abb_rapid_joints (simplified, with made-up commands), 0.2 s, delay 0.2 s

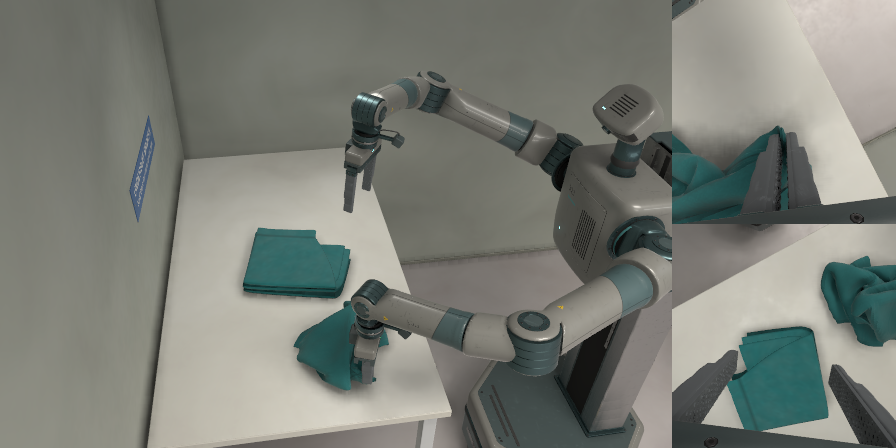R joints 114 24 -93 76 -76 101 -93, 690 -152 1123, 8 -4 -100, 57 82 1, 105. L joints 94 31 -101 74 96 -82 21, 728 232 858, 0 0 -100, 37 93 0, 7. Torso joints 628. Base. Camera 926 1119 2007, -11 -79 -60, -99 14 -1
T_ROB_R: MoveAbsJ [113.7,24.2,-92.8,75.7,-76.0,100.7,-93.2], v10, fine, tool0;
T_ROB_R: g_MoveTo 105.3;
T_ROB_L: MoveAbsJ [93.9,31.0,-101.2,74.0,95.7,-81.8,20.8], v10, fine, tool0;
T_ROB_L: g_MoveTo 7.0;
Set_torso [628.1];
Set_base [0.0,0.0,0.0];

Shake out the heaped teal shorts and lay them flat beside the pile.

T_ROB_R: MoveAbsJ [111.8,20.8,-94.3,77.6,-75.0,97.8,-69.9], v150, fine, tool0;
T_ROB_R: g_MoveTo 94.3;
T_ROB_L: MoveAbsJ [94.2,31.8,-100.8,72.3,96.1,-82.6,21.0], v50, fine, tool0;
T_ROB_L: g_MoveTo 7.9;
